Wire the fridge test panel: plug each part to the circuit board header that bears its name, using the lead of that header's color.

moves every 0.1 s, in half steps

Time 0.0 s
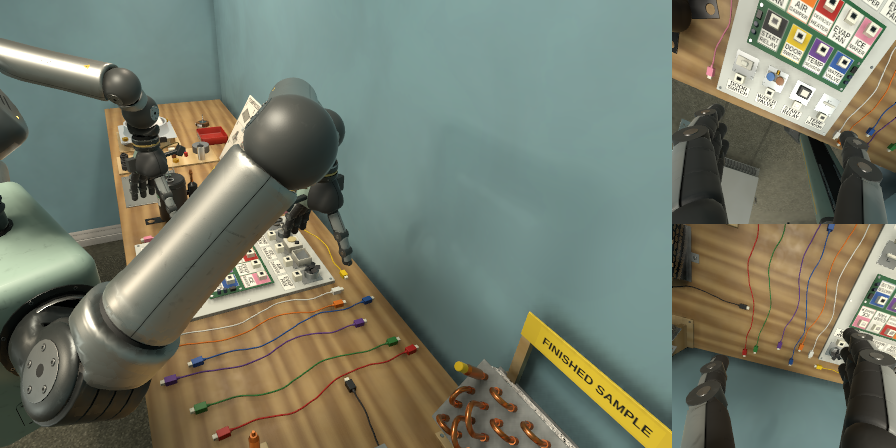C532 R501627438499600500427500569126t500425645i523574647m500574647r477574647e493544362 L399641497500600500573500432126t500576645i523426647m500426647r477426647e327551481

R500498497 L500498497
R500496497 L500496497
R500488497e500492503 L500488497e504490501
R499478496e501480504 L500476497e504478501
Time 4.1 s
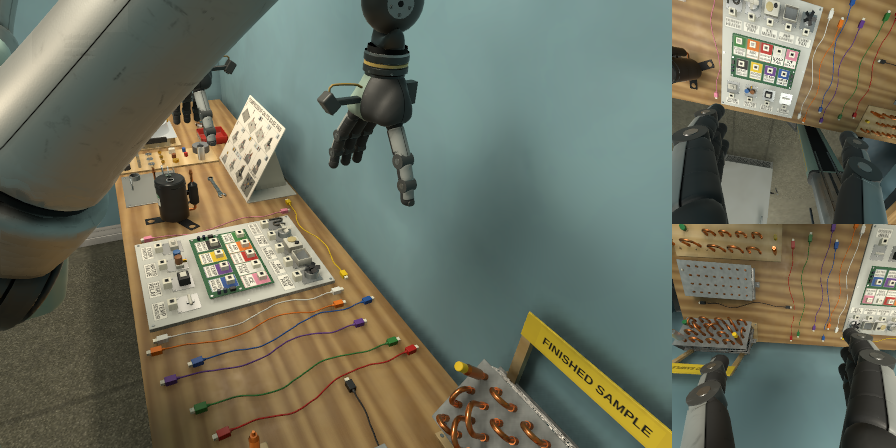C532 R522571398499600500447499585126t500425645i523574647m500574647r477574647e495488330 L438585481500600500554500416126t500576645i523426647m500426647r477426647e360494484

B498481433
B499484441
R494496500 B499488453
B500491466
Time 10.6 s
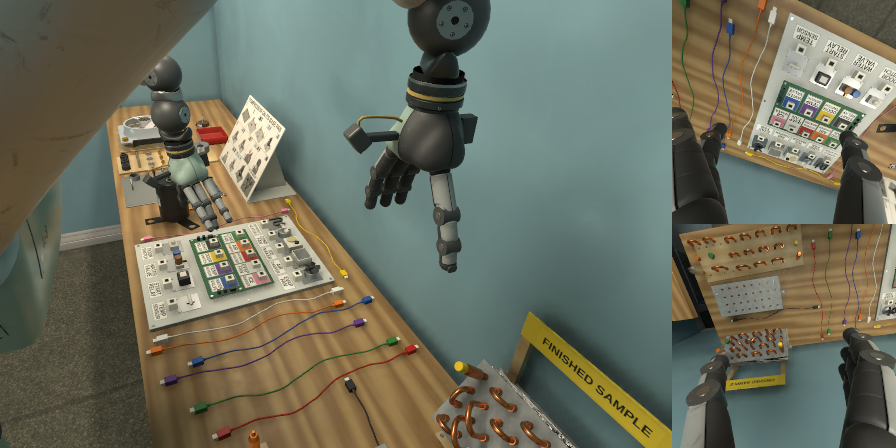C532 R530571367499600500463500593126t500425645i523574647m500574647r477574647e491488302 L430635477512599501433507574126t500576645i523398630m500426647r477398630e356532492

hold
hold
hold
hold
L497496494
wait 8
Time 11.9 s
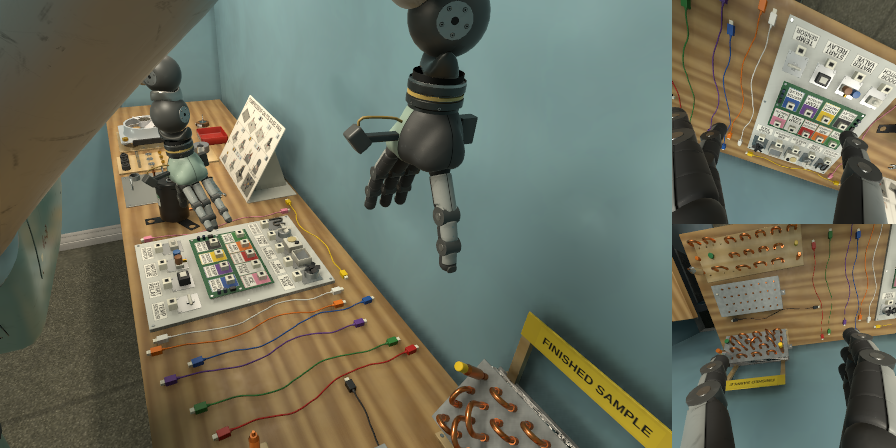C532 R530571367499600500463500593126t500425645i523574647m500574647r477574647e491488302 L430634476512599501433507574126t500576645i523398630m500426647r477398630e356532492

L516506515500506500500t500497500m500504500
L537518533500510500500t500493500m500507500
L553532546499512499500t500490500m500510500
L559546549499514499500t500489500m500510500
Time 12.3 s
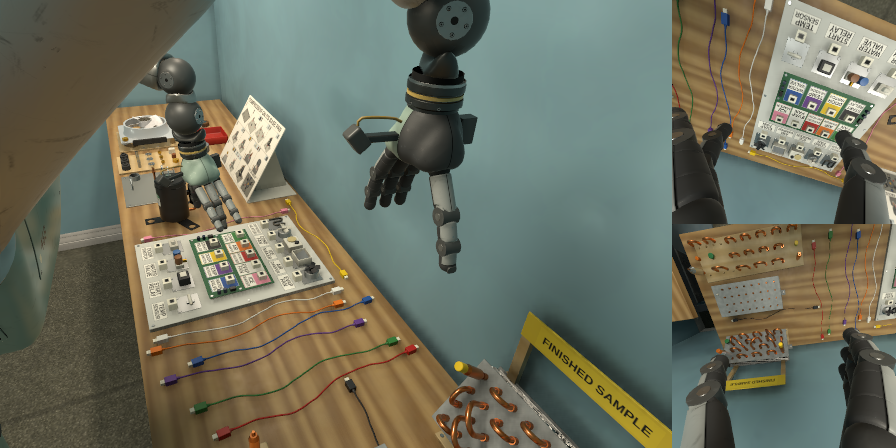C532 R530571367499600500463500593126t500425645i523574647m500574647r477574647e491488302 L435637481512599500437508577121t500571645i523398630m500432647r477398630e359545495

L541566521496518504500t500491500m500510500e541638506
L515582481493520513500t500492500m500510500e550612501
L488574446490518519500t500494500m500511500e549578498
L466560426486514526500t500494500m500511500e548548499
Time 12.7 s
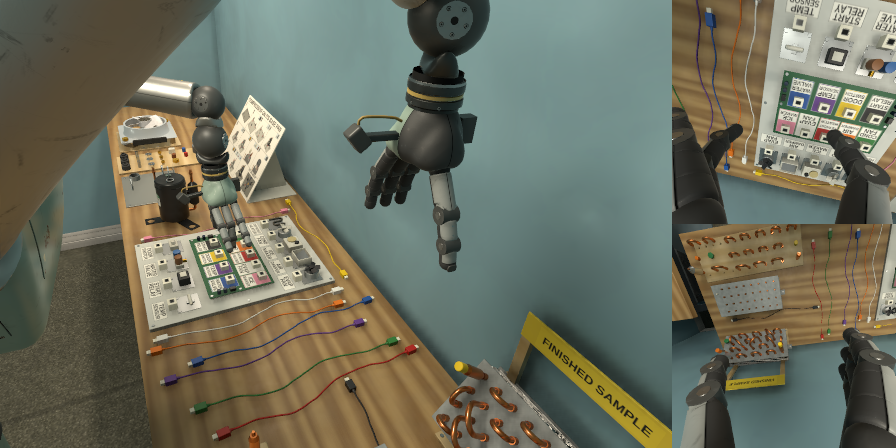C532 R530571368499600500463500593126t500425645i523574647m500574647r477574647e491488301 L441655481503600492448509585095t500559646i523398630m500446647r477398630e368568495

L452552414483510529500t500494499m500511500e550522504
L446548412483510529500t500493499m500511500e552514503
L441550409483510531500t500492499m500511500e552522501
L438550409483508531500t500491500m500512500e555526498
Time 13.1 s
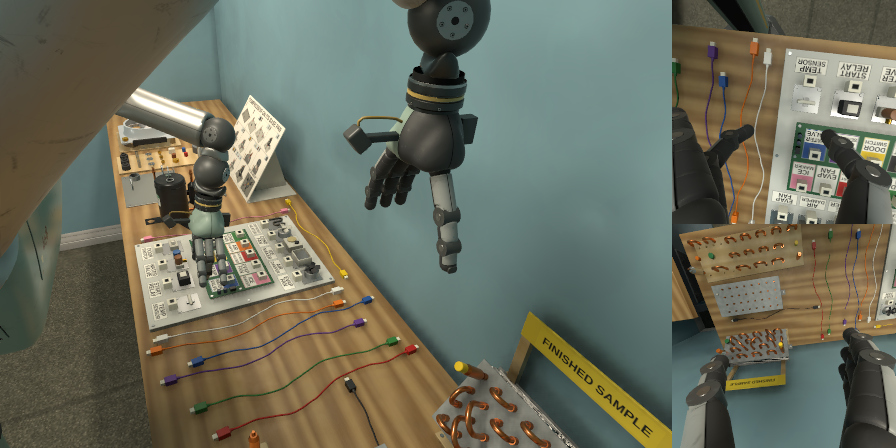C532 R530571367499600500463500593126t500425645i523574647m500574647r477574647e491488301 L431664465484597482453508588078t500553645i523398630m500457647r477398630e378572496

L441550412485506530500t500491500m500512500e555534492
L444550415486506528500t500491500m500512500e558538489
L452548426488506527500t500491500m500512500e559534488
L462548441489506523500t500491500m500506500e561530486
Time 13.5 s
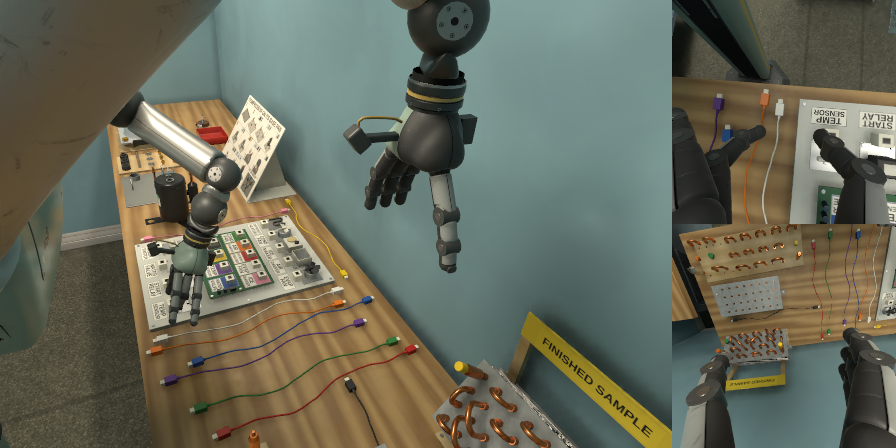C532 R530571367499600500463500593126t500425645i523574647m500574647r477574647e491488301 L417677445460587473456508589051t500543645i523398630m500473647r477398630e390579494

L475540462493504516500t500490500m500506500e545520488
L486530480496500507500t500489500e528512491
L493518490497500503500t500488500e518504495
L497510494499500501500t500488500e517502497
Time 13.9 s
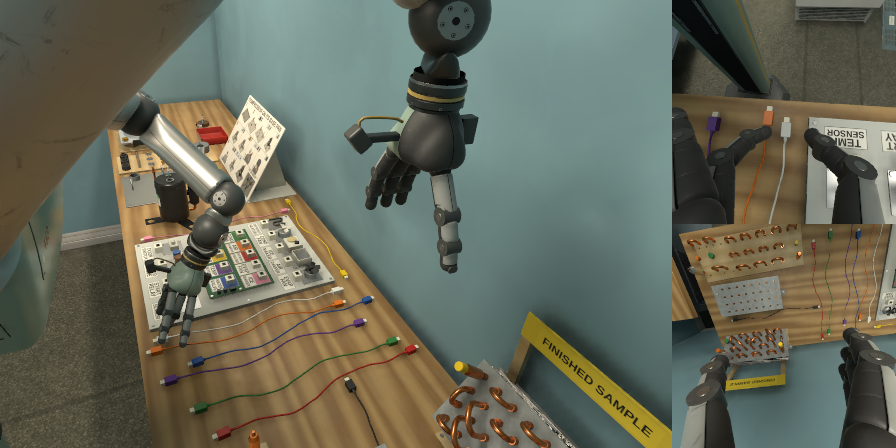C532 R530571367499600500463500593126t500425645i523574647m500574647r477574647e491488301 L414684440453583470457508590035t500531645i523398630m500478647r477398630e397582492

L499504496t500491498i500501500m500514495r500501500e513498498
L499502496t500499500i500500499m500501500r500500499e511496500
Lt500498500
Lt500498501i500498498r500498498
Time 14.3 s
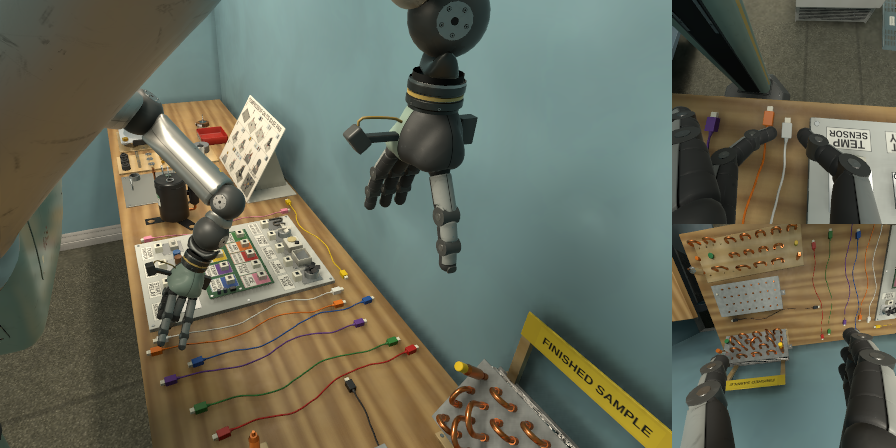C532 R530571367499600500463500593126t500425645i523574647m500574647r477574647e491488301 L414685439453583470456508590024t500525645i523401633m500483646r477401633e399582492

Li500498498r500498498
Lt500498500
Lm500499500
L496510499i500495495r500495495e510500498
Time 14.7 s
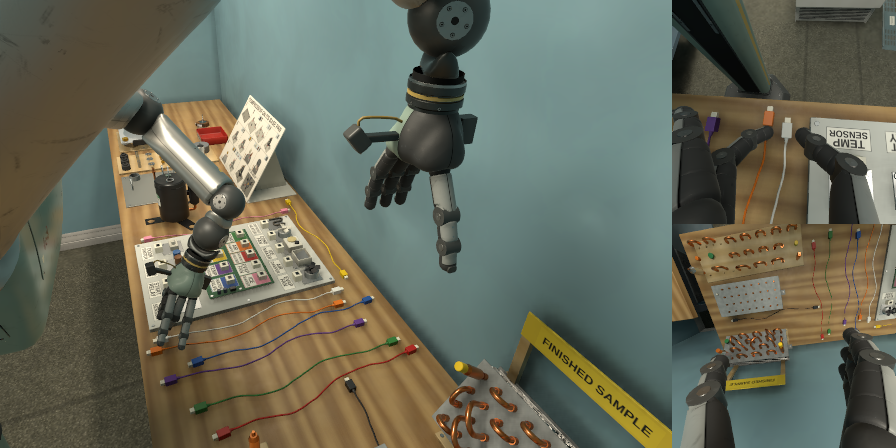C532 R530571367499600500463500593126t500425645i523574647m500574647r477574647e491488301 L414685439453583470456508590025t500522645i523403634m500480647r477403634e399581492

L496526499500498500500e517502497
L499538499500496500500e518510493
L499540499501496501500
L496536499
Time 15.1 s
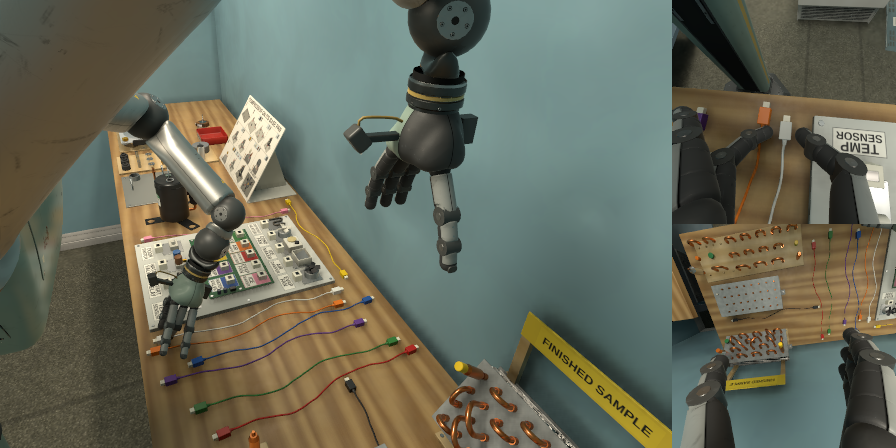C532 R530571367499600500463500593126t500425645i523574647m500574647r477574647e491488302 L413693440452582469454507589025t500522645i523402633m500480647r477402633e402583491

L497528497501498499500
L499520499
L500516497
L500510497
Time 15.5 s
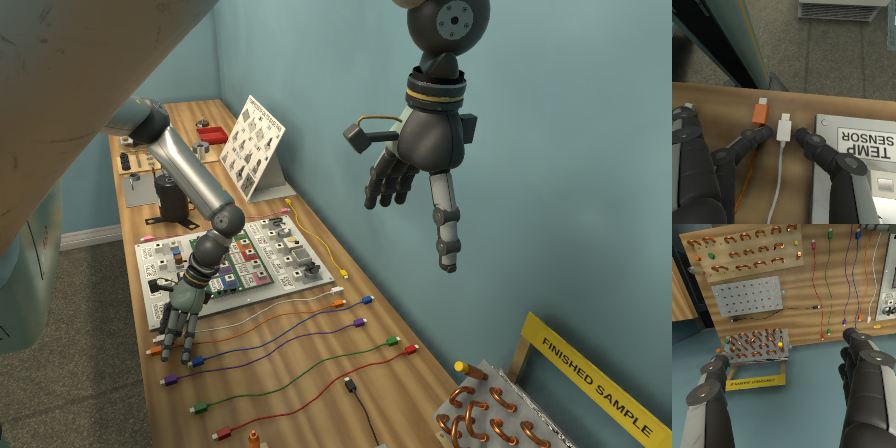C532 R530571367499600500463500593126t500425645i523574647m500574647r477574647e491488301 L413697440453583469454507588024t500521644i523402633m500479647r477402633e403586490

hold
Lt500501501
hold
Lm500502500
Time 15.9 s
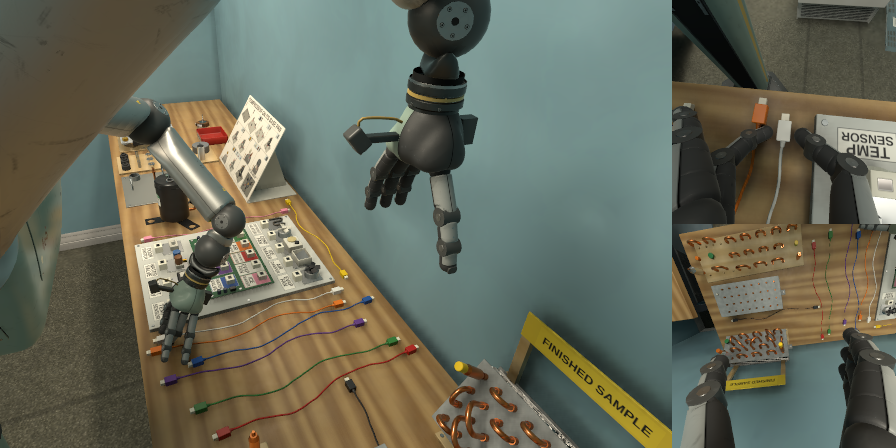C532 R530571367499600500463500593126t500425645i523574647m500574647r477574647e491488302 L413697440452583470454506589024t500521644i523402633m500480647r477402633e403586489

L500506497497500497500t500497501m500505500
L500504497m500506500
Lt500497501m500506500
Lt500496501m500505500
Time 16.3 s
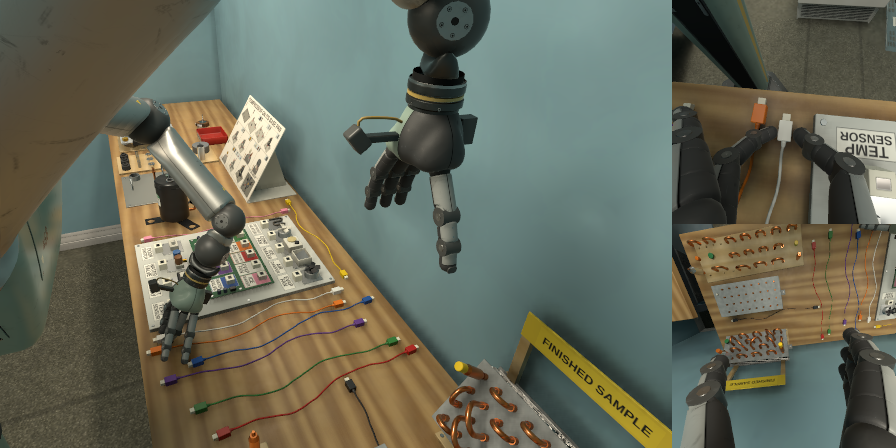C532 R530571367499600500463500593126t500425645i523574647m500574647r477574647e491488302 L413697440452582470454506589016t500520645i523402633m500485647r477402633e403586490

Lt500495500
L501504493t500495500
Lt500496499
Lt500487495i500497497m500520491r500497497
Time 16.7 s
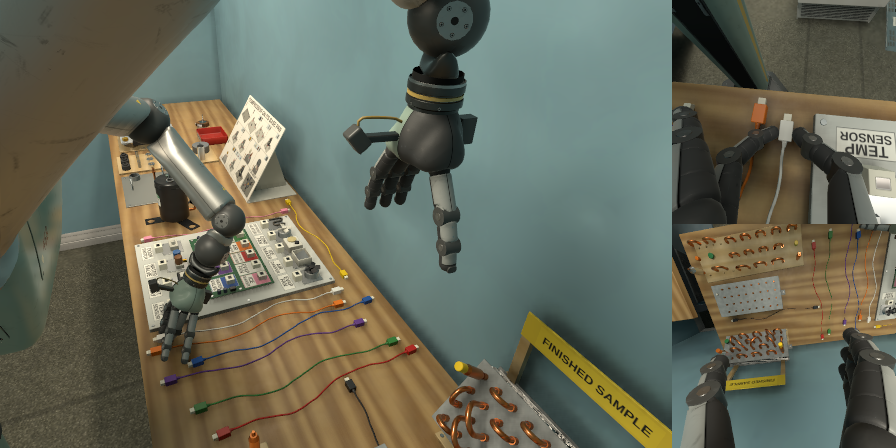C532 R530571367499600500463500593126t500425645i523574647m500574647r477574647e491488302 L413697440452583470454506589013t500518645i523402633m500487647r477402633e403586490

Lt500474487i500499499m500538476r500499499
Lt500468481i500503502m500545465r500503502
Lt500470483i500504503m500541469r500504503
Lt500471484i500504503m500541470r500504503
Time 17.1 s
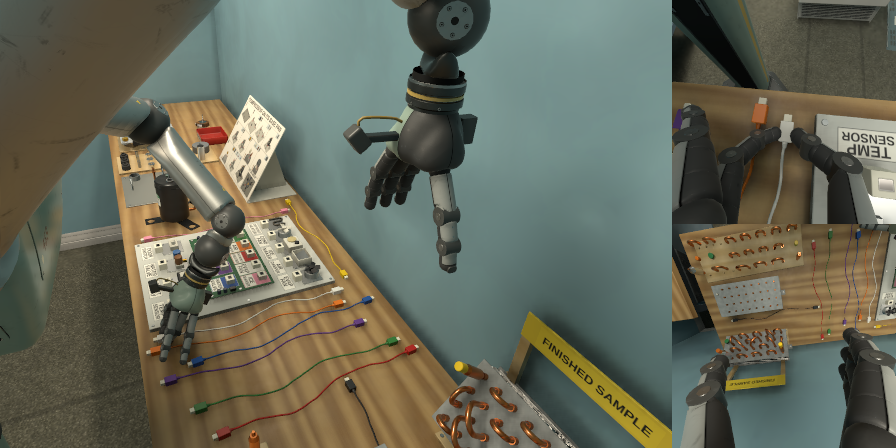C532 R530571367499600500463500593126t500425645i523574647m500574647r477574647e491488302 L413697440453583469454506589009t500516644i523408638m500490646r477408638e403586490

Lt500469482i500502501m500545465r500502501
L501484499t500460472i500501500m500553448r500501500
L503460500500500497500t500459471m500553445
L511436508505500489500t500462475i500499499m500551452r500499499
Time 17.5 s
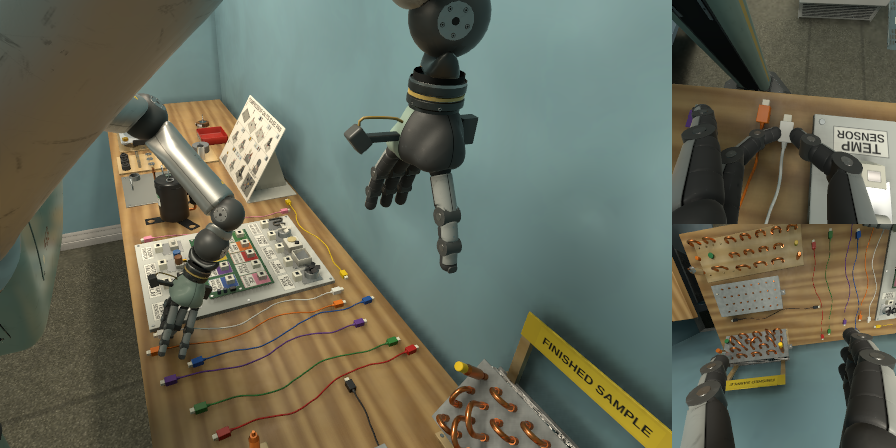C532 R530571367499600500463500593126t500425645i523574647m500574647r477574647e491488302 L414691440454584470454507589008t500515643i523415642m500490646r477415642e401584491

L520422517511500477500t500467480i500499500m500547460r500499500
L533418526515500467500t500472485i500501500m500542469r500501500
L543420536518500459500t500477489i500499500m500536477r500499500
L553430543521500453500t500480491m500532481
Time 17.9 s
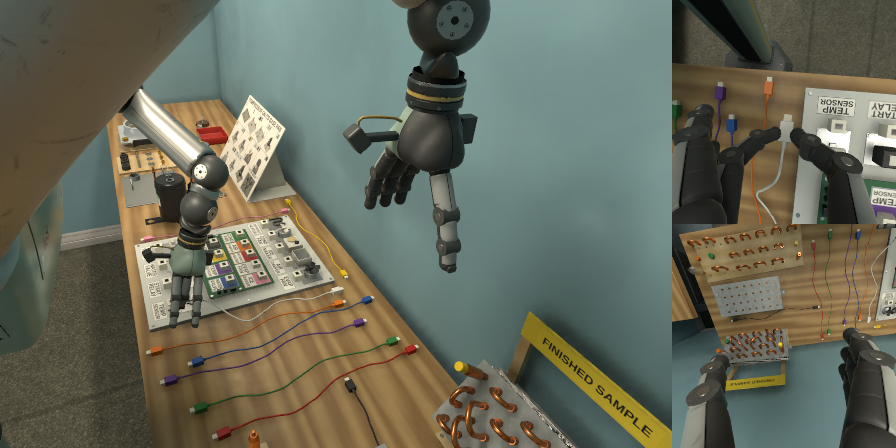C532 R530571367499600500463500593126t500425645i523574647m500574647r477574647e491488301 L423675447479596480456509589009t500516644i523416643m500489646r477416643e388571497

L559440546522500452500t500479490i500502501m500533479r500502501
L563452547523500453500t500478490i500501500r500501500
L566460550522500452500t500479491m500532481
L567470551522500452500t500475488i500501500m500537476r500501500
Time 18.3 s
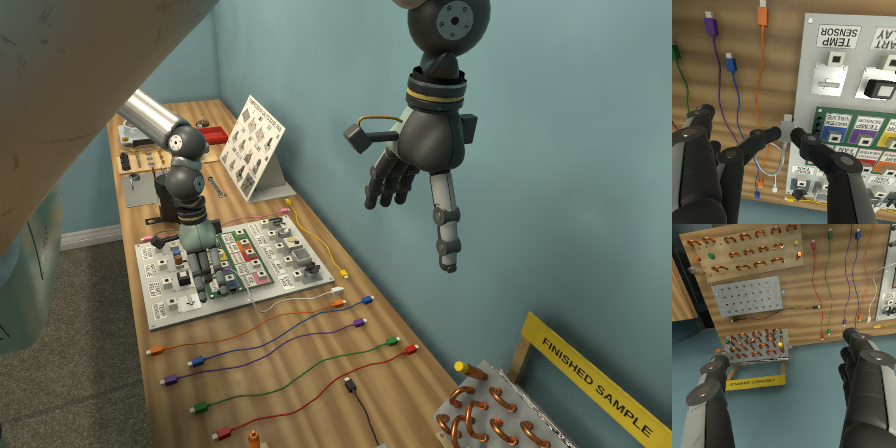C532 R530571367499600500463500593126t500425645i523574647m500574647r477574647e491488302 L438665459514599497459509591009t500517644i523417643m500490646r477417643e373562497

L567476551522500452500t500471484i500502501m500542469r500502501
L571480553520500450500t500466480i500503501m500546462r500503501
L573486554520500450500t500463476i500503501m500550455r500503501
L574494558522500449500t500460472m500553448
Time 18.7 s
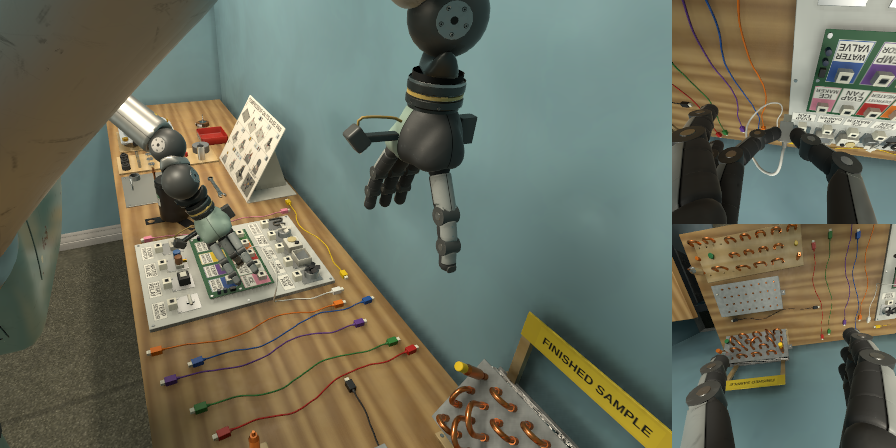C532 R530571367499600500463500593126t500425645i523574647m500574647r477574647e491488302 L452662470543590510462508592008t500516644i523420644m500490646r477420644e363557496

L577502561522500449500t500459470i500502501m500554444r500502501
L577510564522500452500t500460471
L577518564521500453500e545548505
L573530560516500463500e558556503
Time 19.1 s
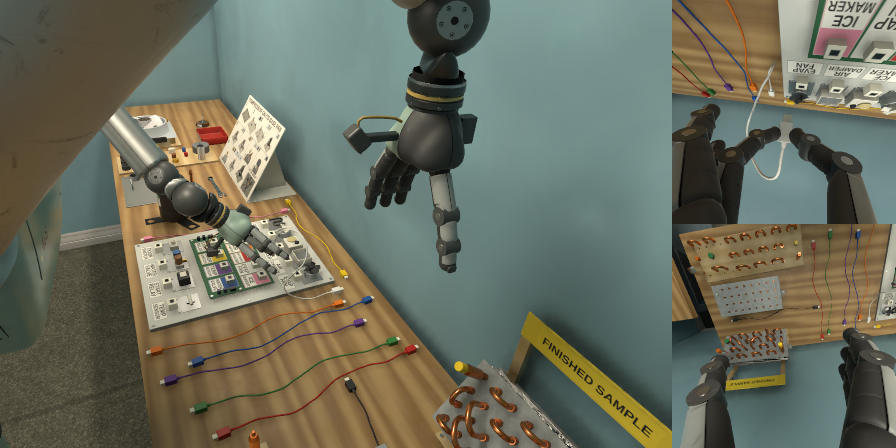C532 R530571367499600500463500593126t500425645i523574647m500574647r477574647e491488302 L471664486573565523465507593008t500515643i523422645m500489646r477422645e366563496

L572540556512502473500
L557554542507502484500
L541558529
L523548514
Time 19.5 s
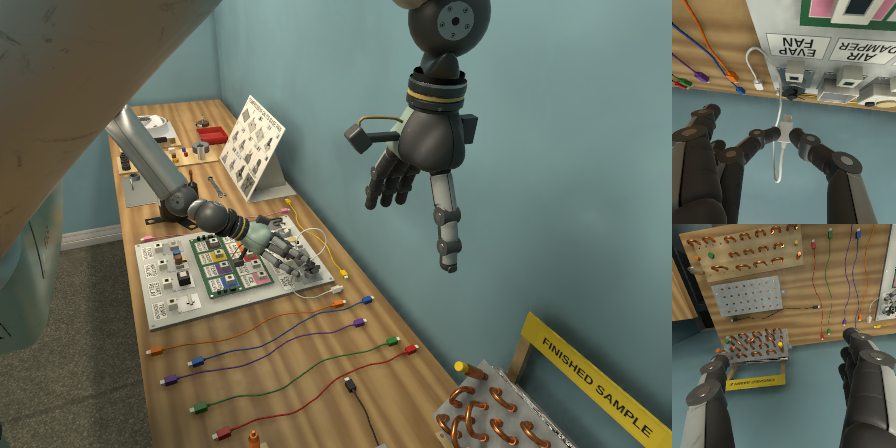C532 R530571367499600500463500593126t500425645i523574647m500574647r477574647e491488301 L482675495579556525466506594008t500515643i523422645m500489646r477422645e377575495

L510536504
L501522499t500461473m500554445
L500512497t500465478i500503501m500551454r500503501
L500506497t500470483i500506502m500546463r500506502
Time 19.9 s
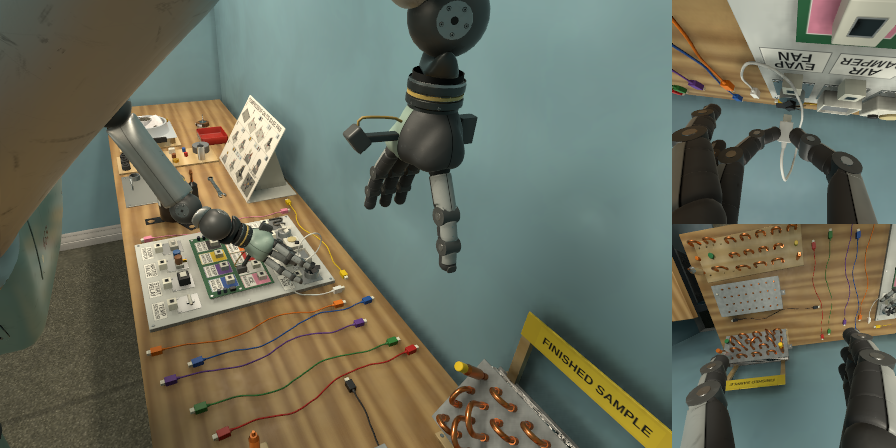C532 R530571367499600500463500593126t500425645i523574647m500574647r477574647e491488301 L483679495579556525466506594008t500515643i523424646m500489646r477424646e381579494

Lt500475487i500507503m500541471r500507503
Lt500480491i500504502m500534479r500504502
Lt500481492i500499500m500533480r500499500
Lt500480491i500497498r500497498
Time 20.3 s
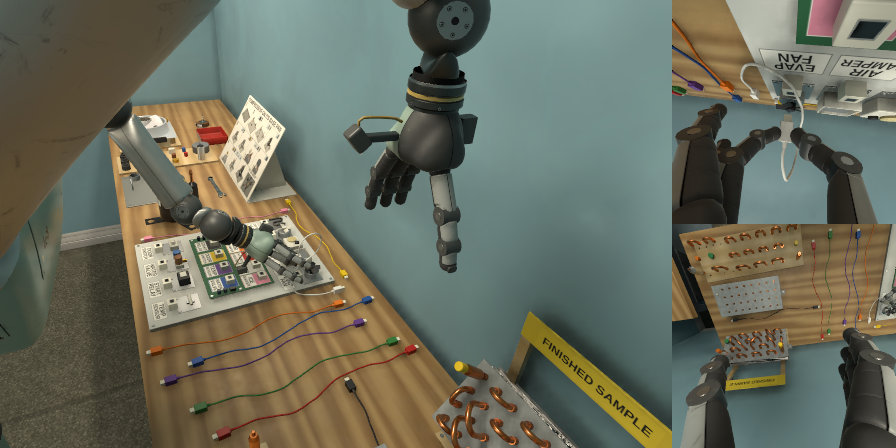C532 R530571367499600500463500593126t500425645i523574647m500574647r477574647e491488301 L483680495579556525466506594009t500517644i523427647m500490646r477427647e381579494

Li500496498m500532480r500496498
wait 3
Li500498499r500498499
hold
hold
L499502499497498509500
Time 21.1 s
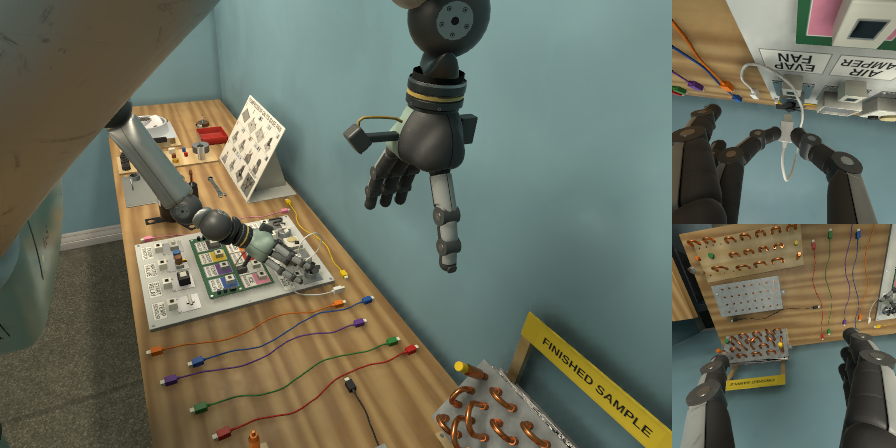C532 R530571367499600500463500593126t500425645i523574647m500574647r477574647e491488301 L483680495579556525466506594009t500517644i523423645m500490646r477423645e381579494

L500504500493498516500
L501506499492498520500t500477489m500535477
L503508497493498521500t500479490m500532480
L503508497493498521500
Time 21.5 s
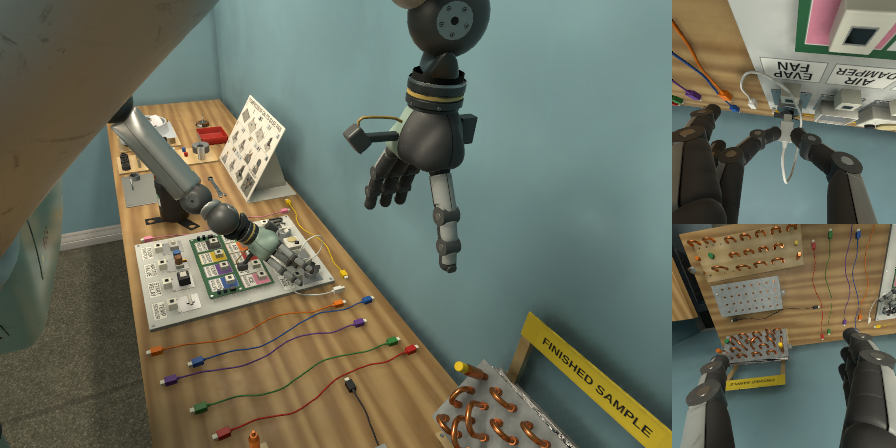C532 R530571367499600500463500593126t500425645i523574647m500574647r477574647e491488301 L484682496570568523464506593009t500517644i523423645m500490646r477423645e382576495

L501508499492498520500
L501510499493498518500
L500512497495500514500
L499510499497500509500
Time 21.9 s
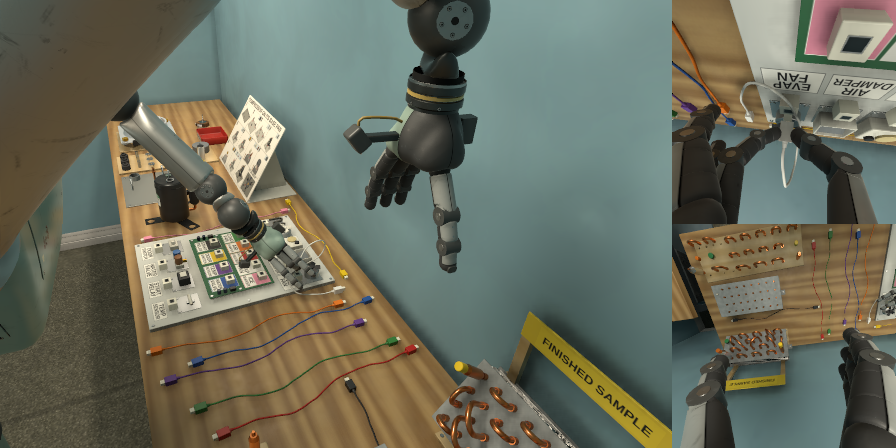C532 R530571367499600500463500593126t500425645i523574647m500574647r477574647e491488301 L484685495560577520462506592009t500517644i523423645m500490646r477423645e386575495

L499506499499500504500
L499506499
L499506499
L497508497501500496500
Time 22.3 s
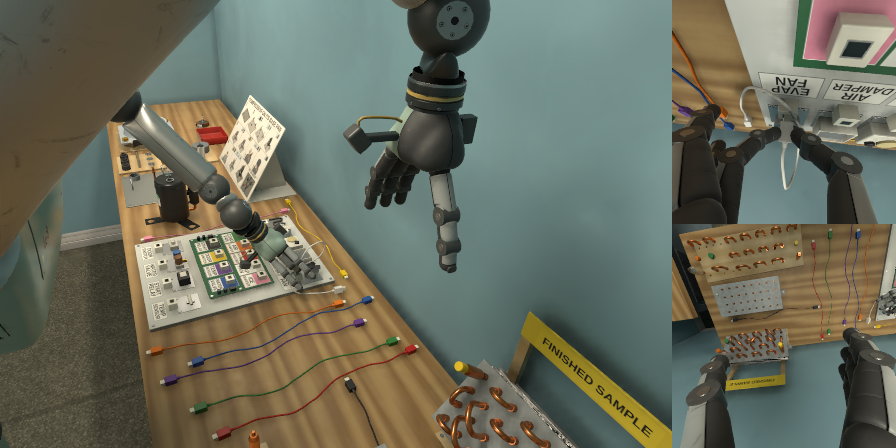C532 R530571367499600500463500593126t500425645i523574647m500574647r477574647e491488301 L484686496559578520462506592009t500516644i523423645m500490646r477423645e387576495

L494512497501500493500t500475487m500538474e507506498
L493516496501500490500t500471484m500543468
L490518496501500487500t500467481m500547461
L490518496t500464477m500550454
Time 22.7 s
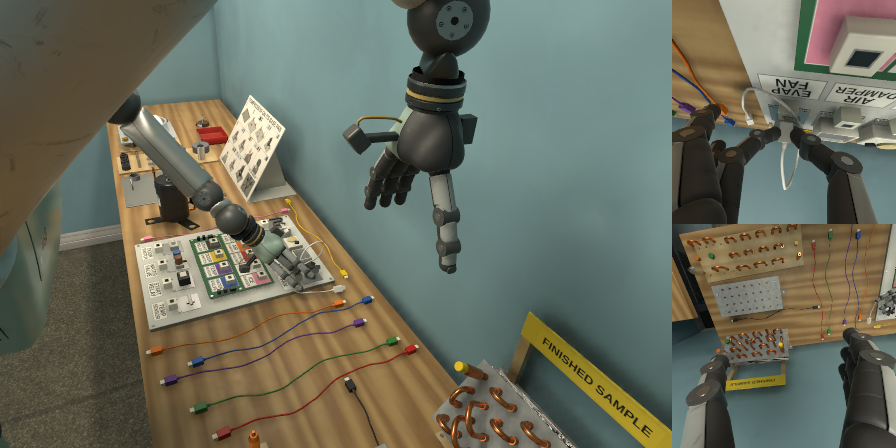C532 R530571367499600500463500593126t500425645i523574647m500574647r477574647e491488302 L484687496565573521462508592008t500516644i523423645m500489646r477423645e386577495

L494512497500500497500t500461473m500553447
Lt500460471m500554443
Lt500460472m500554444
hold
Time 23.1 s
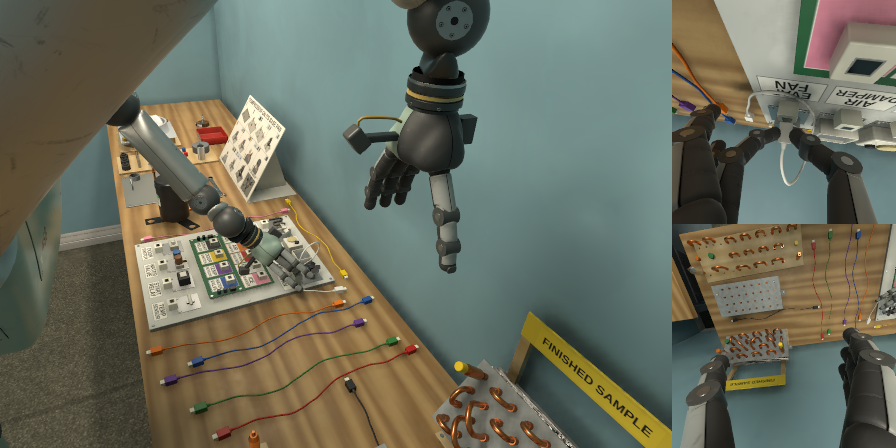C532 R530571367499600500463500593126t500425645i523574647m500574647r477574647e491488302 L484687496567571521462509592008t500515643i523423645m500489646r477423645e386578494

hold
L493514496500500500500
L493516496499500499500
L494518497
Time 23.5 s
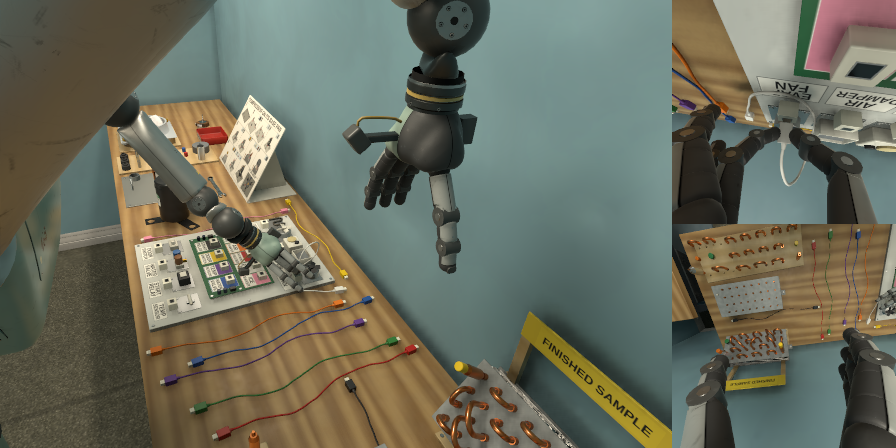C532 R530571367499600500463500593126t500425645i523574647m500574647r477574647e491488302 L484688496568570521462510592008t500515643i523423645m500489646r477423645e386578494

L494520497499500501500
hold
L494520497
hold
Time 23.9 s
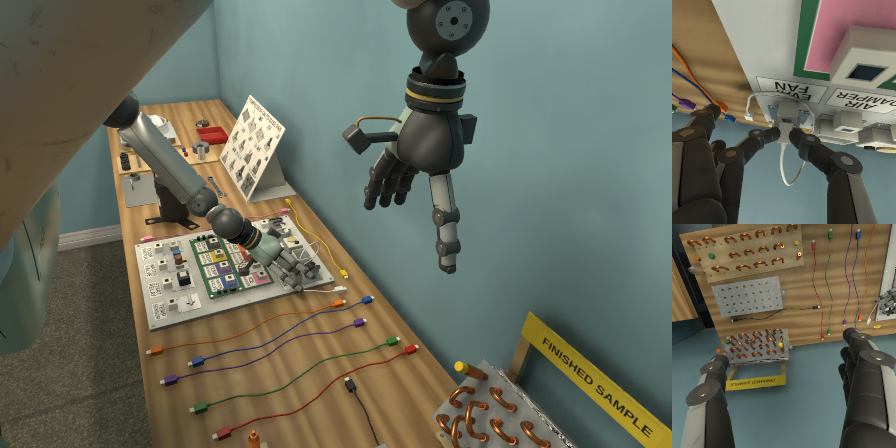C532 R530571367499600500463500593126t500425645i523574647m500574647r477574647e491488302 L484688496568570521462510592008t500515643i523423645m500489646r477423645e386579494

hold
hold
L493524496
L494526497
L496524496
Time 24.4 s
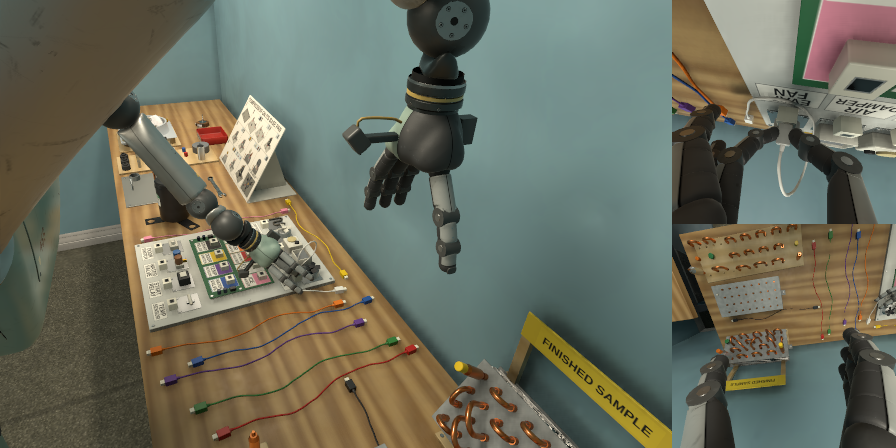C532 R530571367499600500463500593126t500425645i523574647m500574647r477574647e491488302 L483689496568570521462510592008t500514642i523423645m500488646r477423645e386580494

hold
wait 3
L499506499
L497498497500502503500
L497496497501500501500
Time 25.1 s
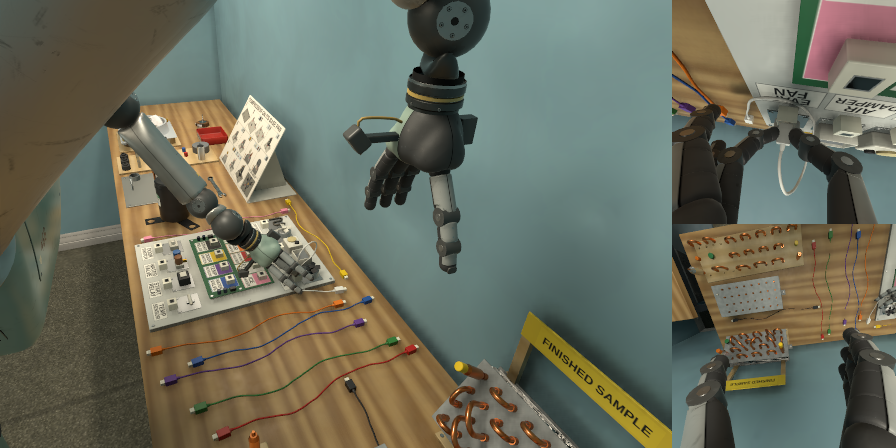C532 R530571367499600500463500593126t500425645i523574647m500574647r477574647e491488302 L483689496568571520462510592008t500514642i523423645m500488646r477423645e386579494

hold
L499496499t500464476m500552452
Lt500468480i500501501m500549459r500501501
Lt500472484i500503501m500545467r500503501
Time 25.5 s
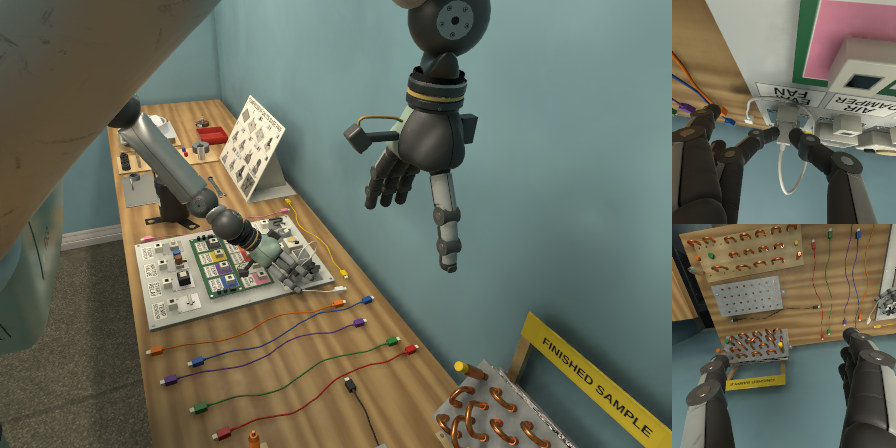C532 R530571367499600500463500593126t500425645i523574647m500574647r477574647e491488301 L483689496567571521462509592008t500514643i523423645m500488646r477423645e386579494

L499496499t500476488i500504502m500539474r500504502
Lt500475487i500502501m500541472r500502501
Lt500470483i500499500m500546465r500499500
Lt500485492i500493497m500532480r500493497
Lt500516500i500481490m500493498r500481490
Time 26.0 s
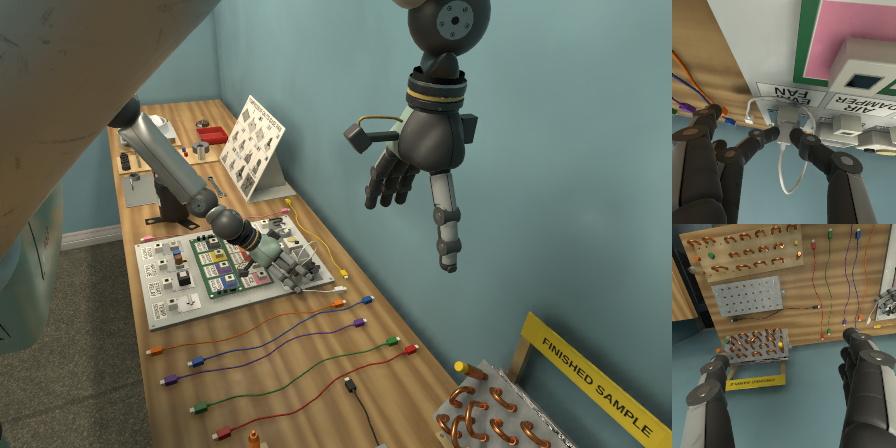C532 R530571367499600500463500593126t500425645i523574647m500574647r477574647e491488301 L483689495568571521462509592009t500516643i523421645m500489646r477421645e386579494

Lt500523499i500474483m500489498r500474483
Lt500527497i500479485m500488497r500479485
Lt500510500m500485499
Lt500496502m500492502
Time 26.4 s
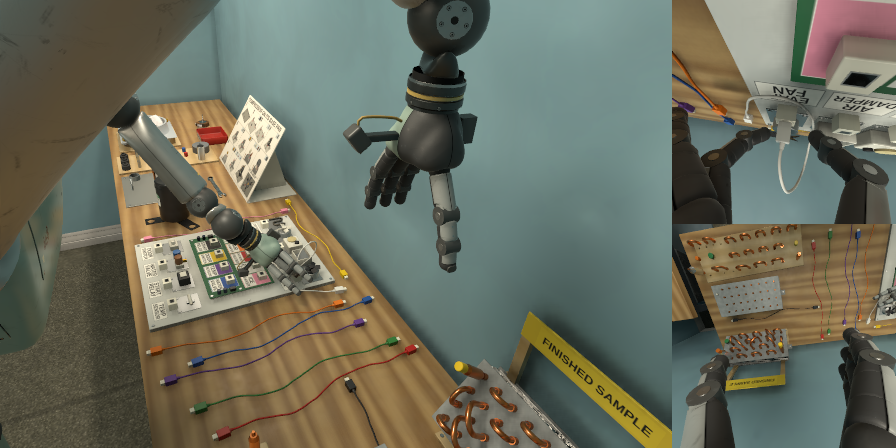C532 R530571367499600500463500593126t500425645i523574647m500574647r477574647e491488302 L483689496567571521462509592044t500537642i523398629m500475643r477398629e385579494

Lt500489503m500497503
Li500499499m500502503r500499499
hold
hold
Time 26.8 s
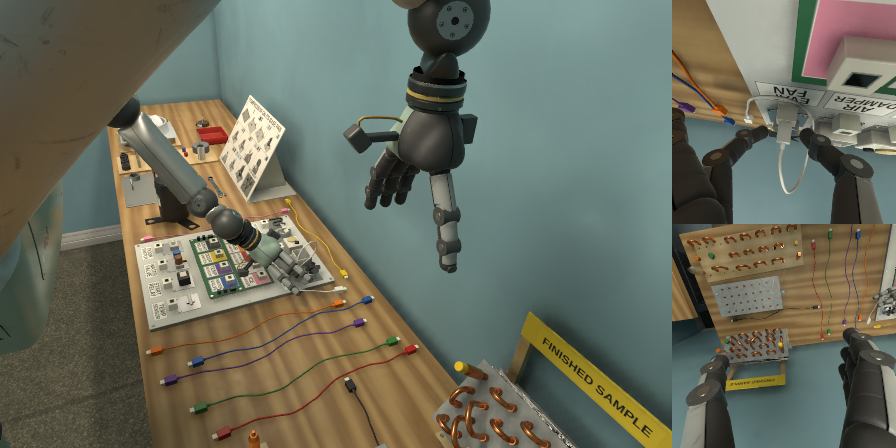C532 R530571367499600500463500593126t500425645i523574647m500574647r477574647e491488301 L483689496567571521462509592034t500527645i523397628m500475647r477397628e385579494

Lm500501500
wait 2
L483476492i500501501m500502500r500501501
L470452485t500494498i500502502m500510497r500502502
L469434481497490506500t500499500i500501501m500501500r500501501
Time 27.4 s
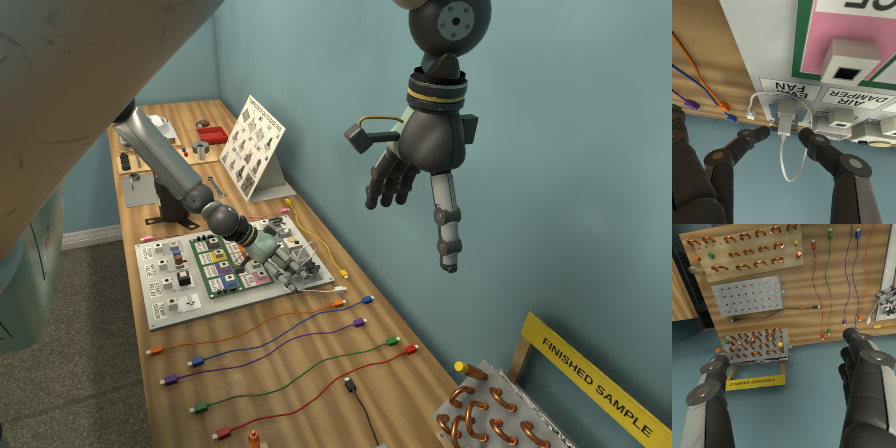C532 R530571367499600500463500593126t500425645i523574647m500574647r477574647e491488301 L480684495567571521462509592030t500525645i523397629m500478646r477397629e381575495

L476432479495476511500
L491444480490462519500t500501501
L505464483486452523500
L520474486485446521500
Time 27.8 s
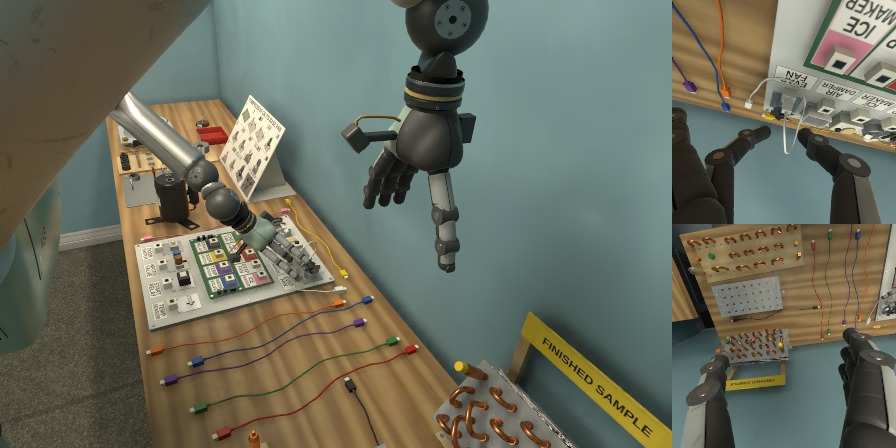C532 R529570367499600500463500593126t500425645i523574647m500574647r477574647e491488301 L477673491552580531438509578030t500525645i523398629m500477647r477398629e381570497

L524480493483446520500
L527484495479446519500e600518489
L527488495478444517500e603518483
L528492494476442516500e603516477
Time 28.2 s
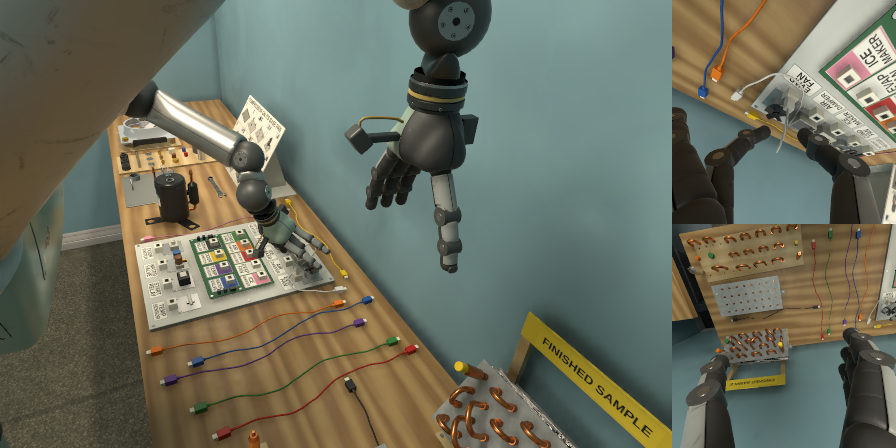C532 R530571367499600500463500593126t500425645i523574647m500574647r477574647e491488302 L482670490528590535412509547030t500525645i523398629m500477647r477398629e399574495

L528496494475444515500
L532498495473444510500
L532502495473446507500
L534504497473446505500
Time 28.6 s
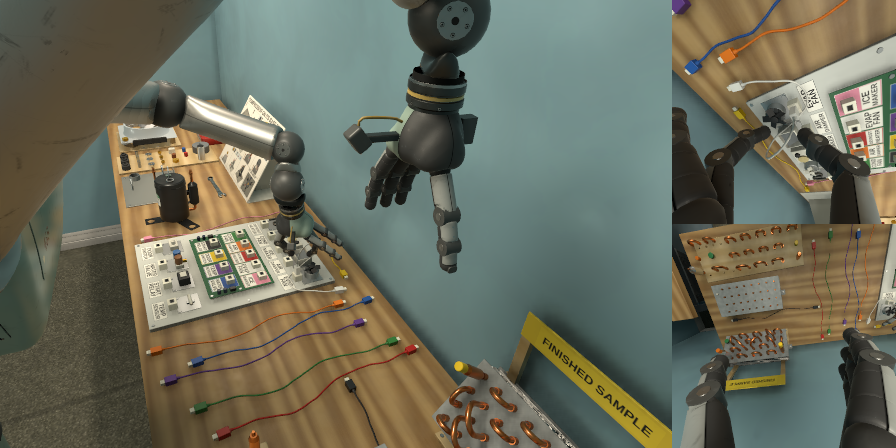C532 R530571367499600500463500593126t500425645i523574647m500574647r477574647e491488301 L489670489509597524400507506030t500525645i523398629m500477647r477398629e415576490

L534506497475446500500
L533506498473446496500
L531508500474446495500
L531508500474446492500
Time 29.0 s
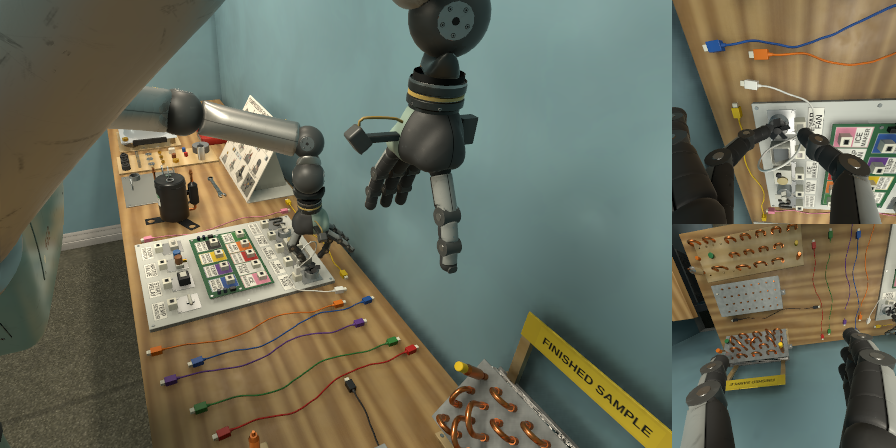C532 R530571367499600500463500593126t500425645i523574647m500574647r477574647e491488301 L496672489504600507407506464030t500525645i523398629m500477647r477398629e423579485

L533510498477448489500
L531512500477448486500
L531514497479446485500
L530516498481446482500
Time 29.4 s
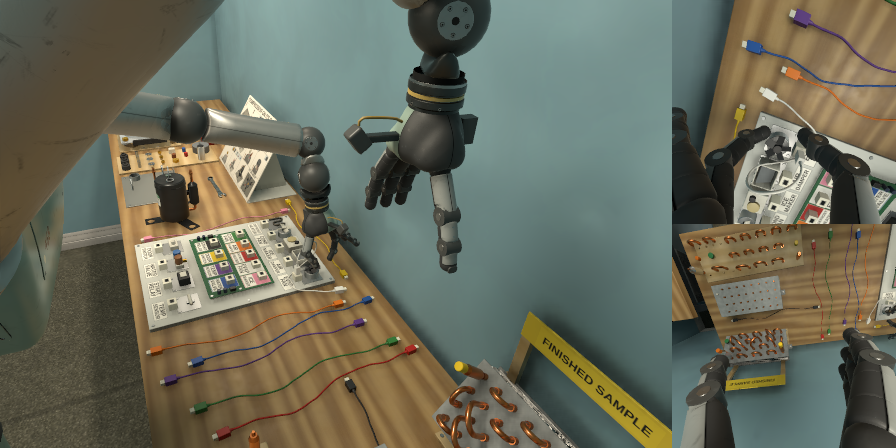C532 R530571367499600500463500593126t500425645i523574647m500574647r477574647e491488301 L504675489513599492429504430030t500525645i523398629m500477647r477398629e424583483

L528516500483448480500
L527518501484448479500
L527520498487450479500
L521520498491456480500e470528499
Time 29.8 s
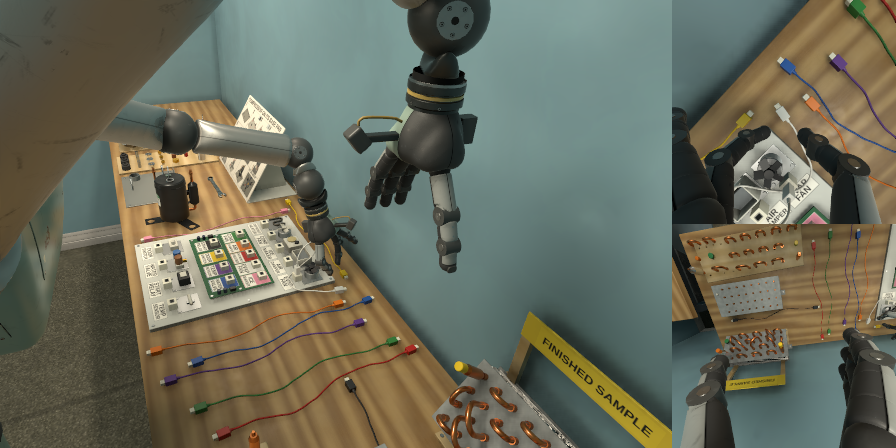C532 R530571367499600500463500593126t500425645i523574647m500574647r477574647e491488301 L510680489531595490462503408030t500525645i523398629m500477647r477398629e418590482

L514518497494464483500
L508514497496476487500
L506512497498488493500
L503510497500494497500
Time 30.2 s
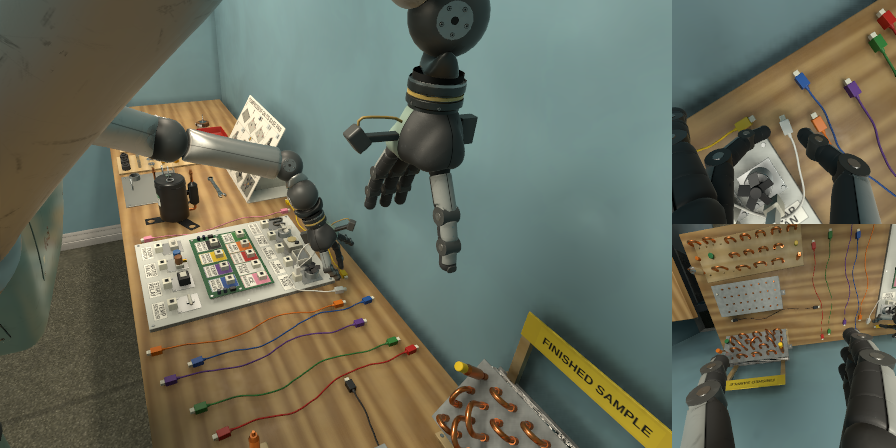C532 R530571367499600500463500593126t500425645i523574647m500574647r477574647e490488301 L513684489541591494480502402030t500525645i523398629m500477647r477398629e413594482

L501506496
hold
L500498497499500499500
hold
